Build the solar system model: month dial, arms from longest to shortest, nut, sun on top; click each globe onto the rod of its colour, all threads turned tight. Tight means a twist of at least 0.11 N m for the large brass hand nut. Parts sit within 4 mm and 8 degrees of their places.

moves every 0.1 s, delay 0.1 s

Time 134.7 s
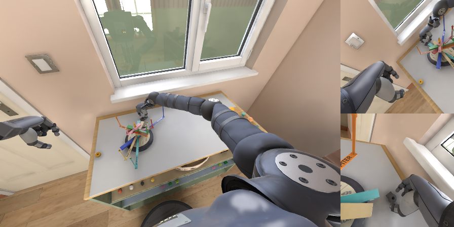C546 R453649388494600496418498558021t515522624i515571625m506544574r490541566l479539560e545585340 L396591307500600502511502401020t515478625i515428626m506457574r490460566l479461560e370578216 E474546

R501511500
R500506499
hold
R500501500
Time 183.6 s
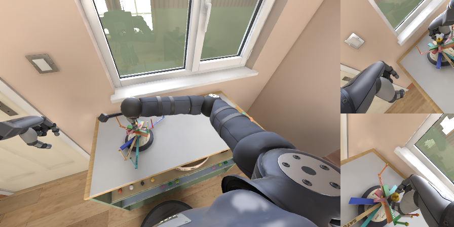C546 R455618348500600500454500589015t515526624i515567625m507545563r490542556l478541551e544581341 L396591307500600502511502401020t515478625i515428626m506457574r490460566l479461560e371578216 E474546

R501500500500453500500i500501500
R501499500500453500500t500499500r500500501
R500499500500454500500i500501500m500499505r500500503l500500503
R500500500500455501500m500500506r500499503l501499503e509488502
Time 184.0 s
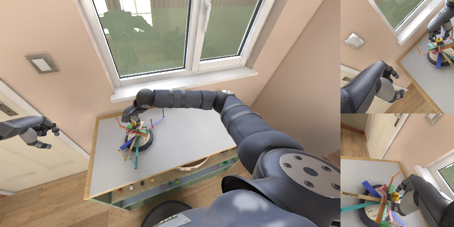C546 R455618348501600501405501532017t515524624i515568625m507544564r490542557l478541552e558576343 L396591307500600502511502401020t515478625i515428626m506457574r490460566l479461560e370578216 E474546

R500500500499456501500t500499500m500500506r500499507l501498504
R500500501499456500500m499500506l501499504
R499500500499455500500l501500504
R500500500500453501500t500505500i499497500m500499504r500500503l500500503
